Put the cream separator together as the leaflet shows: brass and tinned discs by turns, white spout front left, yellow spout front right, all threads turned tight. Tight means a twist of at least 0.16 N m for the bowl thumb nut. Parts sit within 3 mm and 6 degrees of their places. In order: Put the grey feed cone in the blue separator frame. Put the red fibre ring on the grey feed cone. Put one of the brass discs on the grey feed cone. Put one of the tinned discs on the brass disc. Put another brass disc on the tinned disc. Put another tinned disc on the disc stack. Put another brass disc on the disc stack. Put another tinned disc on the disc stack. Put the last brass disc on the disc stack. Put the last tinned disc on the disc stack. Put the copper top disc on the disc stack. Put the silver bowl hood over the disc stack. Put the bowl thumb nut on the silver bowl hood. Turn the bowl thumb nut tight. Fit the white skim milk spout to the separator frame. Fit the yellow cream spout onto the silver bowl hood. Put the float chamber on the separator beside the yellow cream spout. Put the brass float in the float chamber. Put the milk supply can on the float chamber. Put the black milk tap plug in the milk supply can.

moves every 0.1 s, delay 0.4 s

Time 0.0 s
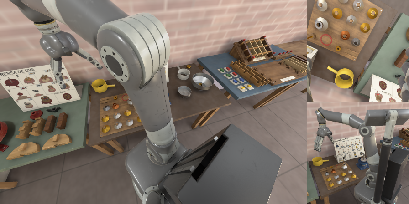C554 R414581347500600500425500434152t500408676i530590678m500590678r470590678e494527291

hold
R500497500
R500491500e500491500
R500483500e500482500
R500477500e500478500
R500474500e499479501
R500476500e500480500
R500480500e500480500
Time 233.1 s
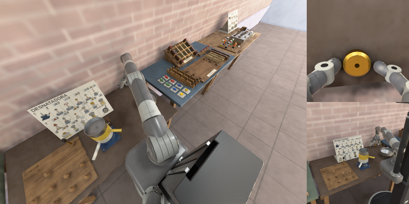C554 R440696454496600497418496444054t500460676i530625657m500537678r470625657e475609364

Rt500501500m500498500
Rt500503499i500495505m500494499r500495504
Ri500493506r500493506
Rt500505499i500493506m500494499r500493506
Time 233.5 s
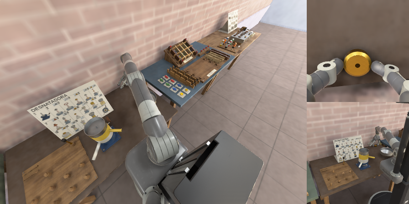C554 R440696454497600497418496443046t500463676i530625657m500533678r470625657e475609364

Ri500492506r500492506
Ri500492506r500492506
R501501500i500492505r500492506
R501500500i500493505r500492505
R500497500
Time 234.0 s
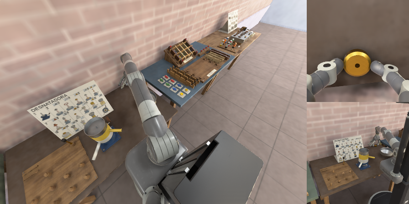C554 R440696454496600497418495443045t500463676i530618663m500532678r470617663e475609364

R500492499i500495503r500496502
R499485495
R498480489t500504500i500498501m500495499r500499501
R496475480t500504500i500499500m500496500
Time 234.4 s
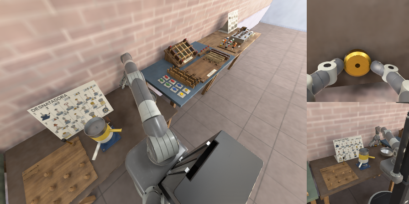C554 R440696454496600497418495444045t500464676i530609669m500532678r470607670e476609364

R495472471m500496500
R494469463t500504501i500519486m500497501r500519486e493441472
R494473465t500504501m500497501r500519486
R497486481m500497501
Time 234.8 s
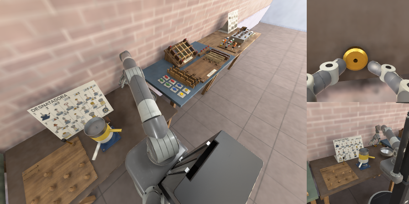C554 R439688449496600497418495443034t500469675i530605671m500526677r470606671e475594361

Rt500505500m500496500
Rt500505500m500495500
R500500500t500506500m500495500
R499499499t500505500m500495500
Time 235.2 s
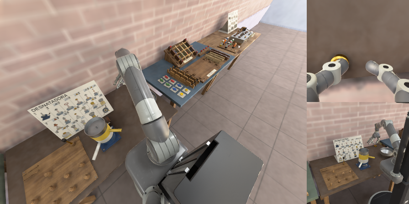C554 R437677436496600498418495443027t500473676i530623659m500523678r470623658e473574351

Rt500505500m500495500
R500500500t500505500m500495500
R501500500t500505500m500495500
Rt500495500m500508500
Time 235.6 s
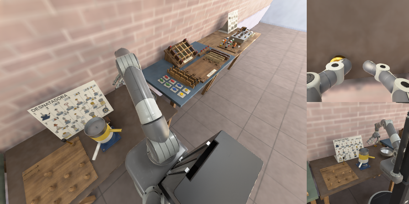C554 R437678436496600497418495443016t500478676i530624657m500518678r470624657e473575351

R500499500t500485500m500517500
R500498500t500476500m500526500
Rt500479500m500521500
hold
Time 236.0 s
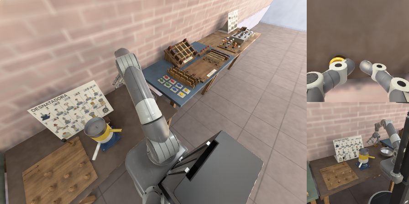C554 R437678436496600497418495443008t500482676i530624657m500514678r470624657e473575351

hold
hold
Rm500501500
hold
